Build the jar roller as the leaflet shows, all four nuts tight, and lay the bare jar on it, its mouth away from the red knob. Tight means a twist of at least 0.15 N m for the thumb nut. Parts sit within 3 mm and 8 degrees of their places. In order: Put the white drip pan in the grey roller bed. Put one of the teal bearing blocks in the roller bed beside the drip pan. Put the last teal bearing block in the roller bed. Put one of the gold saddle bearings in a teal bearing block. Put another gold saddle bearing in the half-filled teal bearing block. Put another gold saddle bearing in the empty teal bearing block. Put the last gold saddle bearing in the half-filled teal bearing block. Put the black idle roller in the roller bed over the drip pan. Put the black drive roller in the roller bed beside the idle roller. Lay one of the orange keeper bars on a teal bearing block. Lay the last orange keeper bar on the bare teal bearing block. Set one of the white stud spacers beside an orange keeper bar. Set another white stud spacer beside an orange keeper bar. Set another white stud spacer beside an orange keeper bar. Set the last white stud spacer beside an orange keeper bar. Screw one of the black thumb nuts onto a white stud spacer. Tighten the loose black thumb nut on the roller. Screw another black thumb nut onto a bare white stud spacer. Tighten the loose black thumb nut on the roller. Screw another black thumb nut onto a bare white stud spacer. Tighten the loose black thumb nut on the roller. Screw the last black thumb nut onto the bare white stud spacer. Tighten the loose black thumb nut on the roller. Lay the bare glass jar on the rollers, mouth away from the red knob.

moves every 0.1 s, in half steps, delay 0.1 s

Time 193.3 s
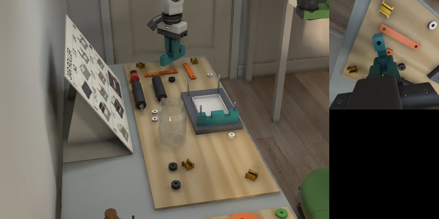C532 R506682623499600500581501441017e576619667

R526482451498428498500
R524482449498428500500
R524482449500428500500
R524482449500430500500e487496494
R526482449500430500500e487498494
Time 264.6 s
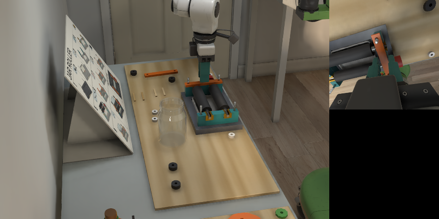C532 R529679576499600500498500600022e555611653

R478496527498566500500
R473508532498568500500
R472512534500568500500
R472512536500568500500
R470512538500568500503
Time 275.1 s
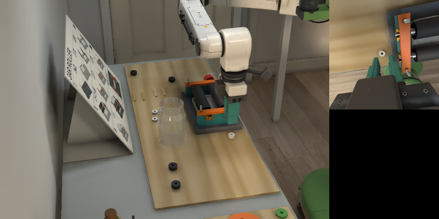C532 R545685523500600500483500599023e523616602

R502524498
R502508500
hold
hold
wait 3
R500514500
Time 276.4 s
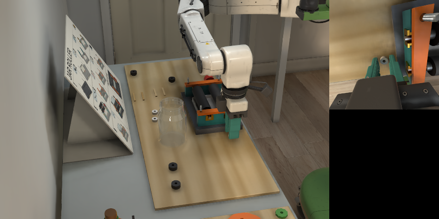C532 R545696522500600500483500599025e523624600

hold
R500500500500500500484
hold
hold
hold
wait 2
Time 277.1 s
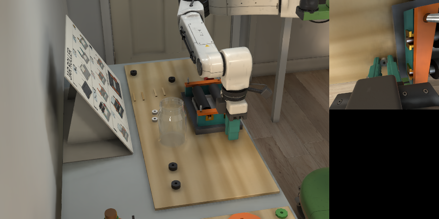C532 R545697522500600500483500599017e523625600

hold
hold
R500480500
R500460500
R500438500
R502424502
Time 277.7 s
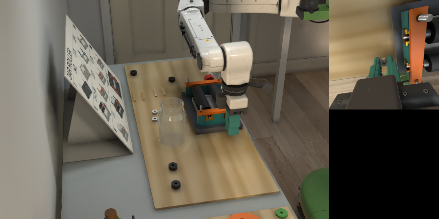C532 R545692522500600500483500599016e523622600

R504414515
R508418530
R511438548
R513462559
R512480554
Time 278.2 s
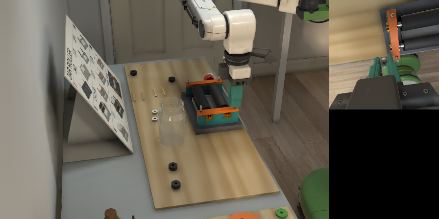C532 R547673529500600499483501599016e524610607

R508490540
R505494519
R501498506
hold
R500500500
hold
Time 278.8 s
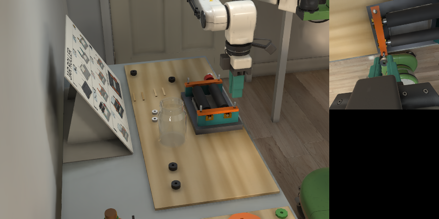C532 R548671536500600500483500599016e528608616

hold
R500514500
R500526498
R502528498
R502522500
R500520500
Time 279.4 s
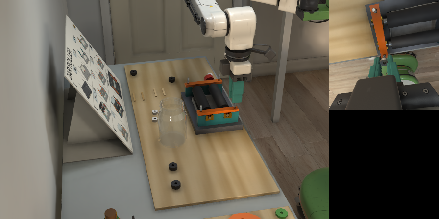C532 R549675536500600500483500599016e527611615

R500522500
R500524500
R500522500
R500514500
hold
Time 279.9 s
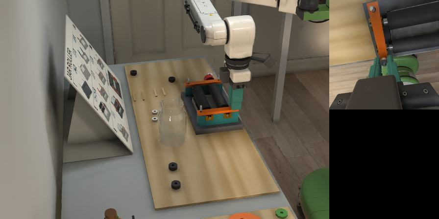C532 R549681536500600500483500599016e527614615

hold
R500500500500500500510
R500500500500500500506
hold
hold
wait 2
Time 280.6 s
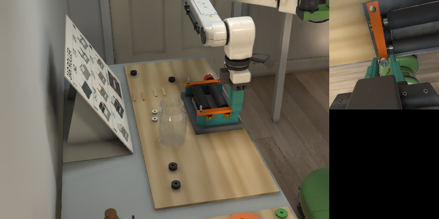C532 R549682536500600500483500599025e527615615

hold
hold
R500476500
R496454501
R476448508e509476518
R453458517e515484531
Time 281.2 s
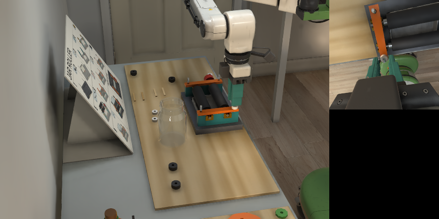C532 R548676536500600500483500599022e527612616

R426486523e517500535
R409514528502500500503
R402528531
R402530533
R402530531
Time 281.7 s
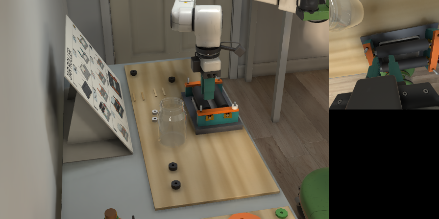C532 R527676543501600500483500599023e531612624

R402530531
R402528531
R402528531
R406528530
R415528527500500502503
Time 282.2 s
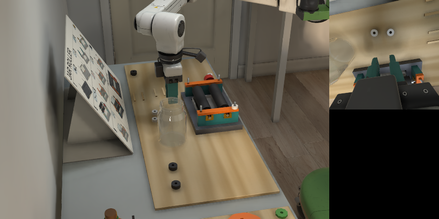C532 R501684551501600501483500599025e532617627

R440530519
R468530509
R488518502
R496506499
hold
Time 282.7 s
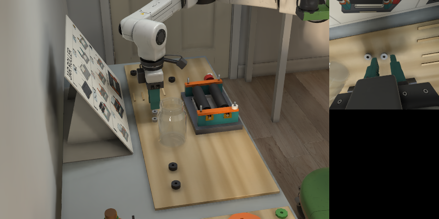C532 R490690555500600500483500599028e531621625

hold
hold
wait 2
R502514500
R502528500
R502534500
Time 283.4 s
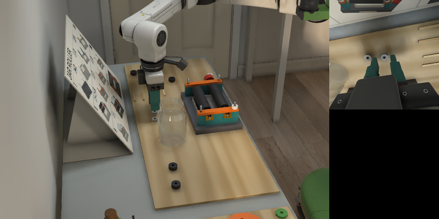C532 R490692555500600500483500599028e531622625

R502528500
R500516500
hold
R500500500
R500500500500500500481
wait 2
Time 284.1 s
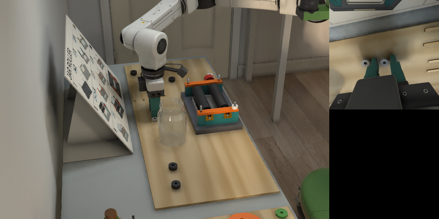C532 R490697555500600500483500599028e531625625

hold
hold
hold
hold
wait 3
R500480500
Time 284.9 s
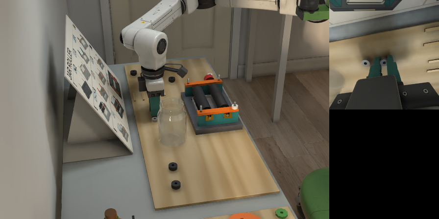C532 R490697555500600500483500599017e531625625

R502458502
R509436507
R520428513
R540434529e525468544
R562450542
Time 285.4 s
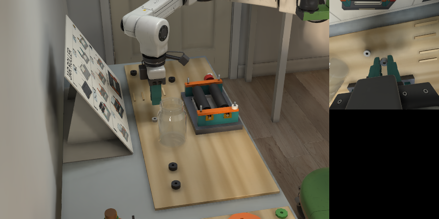C532 R492685556500600500483500599017e533618627

R571460552
R573464552
R569464549
R564468544
R549476534
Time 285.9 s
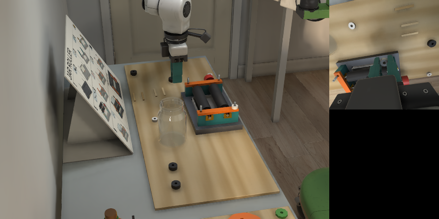C532 R509674568499600500483500599017e544612643

R535484524
R518492513
hold
hold
hold
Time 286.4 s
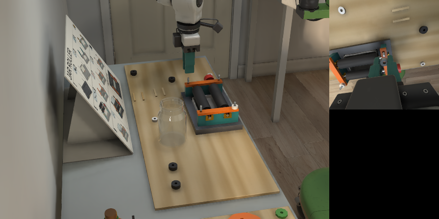C532 R517670574500600500483500599017e550609649

hold
R500514500
R500528500
R500530498
R500522498
R500520500
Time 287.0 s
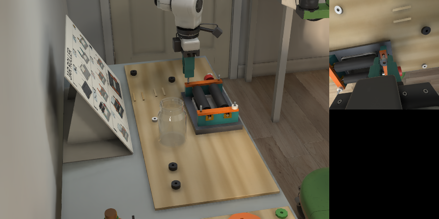C532 R517675574500600500483500599017e550612649

R500522500
R500524500
R500522500
R502514500
hold
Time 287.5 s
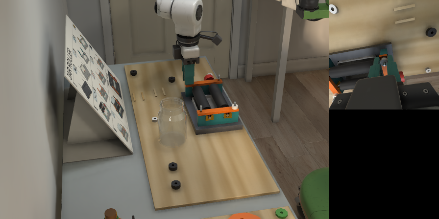C532 R517681574500600500483500599017e549615649

R500500500
hold
hold
R500500500498502500510
R500500500498502502505
R500500500500500502500
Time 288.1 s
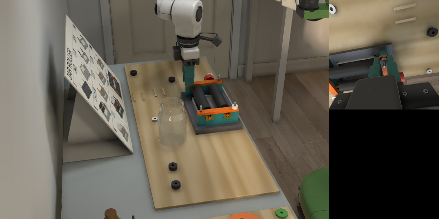C532 R517681574500600500484500599017e550616649

hold
hold
hold
hold
hold
R500478500
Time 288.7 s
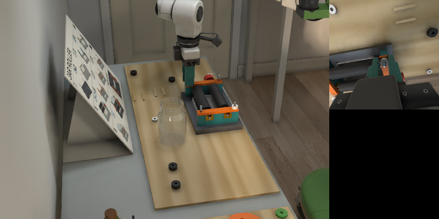C532 R517681574499600500483500599022e550616649

R502458502
R511450518
R520458538500500498503
R531486560
R539518575
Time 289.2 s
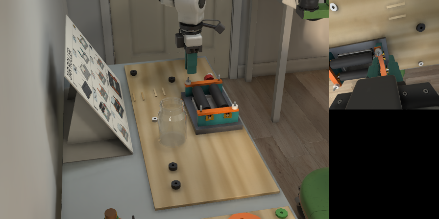C532 R519672579500600500483500599022e554610652

R544536584
R544538584
R544536584500500500500e596528549
R544536584500500500503
R543534577
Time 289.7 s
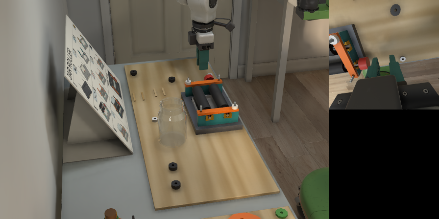C532 R531681600500600500483500599028e576615666

R536532568
R525532546
R512530526
R505520509
hold
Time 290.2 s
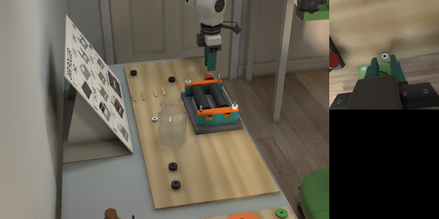C532 R537690613500600500483500599028e594620672

hold
hold
R500514500
R500528500
R502534498
R502528500
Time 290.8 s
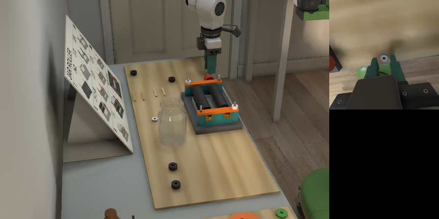C532 R537693613500600500483500599028e594622672

R500516500
hold
R500500500
R500500500500500500481
hold
hold
